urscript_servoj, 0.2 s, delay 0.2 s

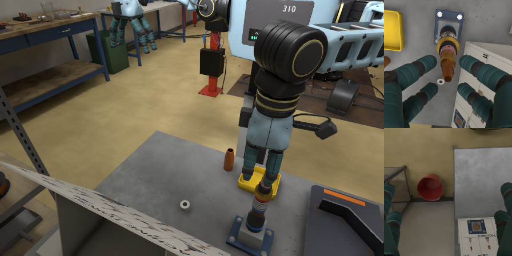R joints 6 108 12 117 -66 98 120, 365 -372 347, 0 0 -100, 0 100 0, 112, tips 19 -66 131, 19 66 131, -19 66 131, -19 -66 131. L joints 95 15 -91 55 -87 93 48, 594 105 240, 0 0 -100, 99 14 0, 24, tips 19 20 131, 19 -20 131, -19 -20 131, -19 20 131. Torso joints 787. Base. Camera 914 136 554, -71 -39 -59, -48 88 0
servoj([0.1052, 1.8772, 0.2142, 2.0393, -1.1502, 1.7053, 2.0877]) # right
rq_move(0) # right
set_thumb([0.019, -0.066, 0.131]) # right
set_index([0.019, 0.066, 0.131]) # right
set_middle([-0.019, 0.066, 0.131]) # right
set_ring([-0.019, -0.066, 0.131]) # right
servoj([1.6494, 0.2647, -1.5851, 0.9645, -1.5129, 1.6167, 0.8390]) # left
rq_move(201) # left
set_thumb([0.019, 0.020, 0.131]) # left
set_index([0.019, -0.020, 0.131]) # left
set_middle([-0.019, -0.020, 0.131]) # left
set_ring([-0.019, 0.020, 0.131]) # left
set_torso([0.787])
set_base([0.000, 0.000, 0.0000])

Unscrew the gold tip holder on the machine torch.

servoj([1.6415, 0.3568, -1.5663, 1.1275, -1.5256, 1.6232, -0.2181]) # left
rq_move(200) # left
set_base([0.000, 0.000, -0.0005])
